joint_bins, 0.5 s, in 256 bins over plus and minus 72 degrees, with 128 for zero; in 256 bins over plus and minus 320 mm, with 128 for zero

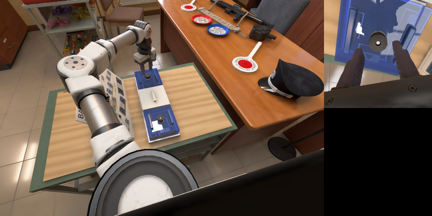R joints -26 96 100 71 81 83 106, 860 -97 137, 0 0 -100, -50 86 0, 44. Torso joints 608. Base. Camera 239 -18 668, 54 -15 -83, -26 -97 0

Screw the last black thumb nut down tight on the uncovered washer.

128 136 122 126 122 137 129 161 128 128 128 128
